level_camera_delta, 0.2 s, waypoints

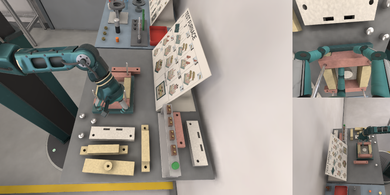R -106 536 296, -2 100 4, -83 -4 56, 70, tips 0 -43 152, 38 22 152, -38 22 152. Base. Camera 605, 4 85 53, 100 -5 0

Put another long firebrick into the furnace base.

R502456498500501500491t500505500i496498500m504498500 B500500500
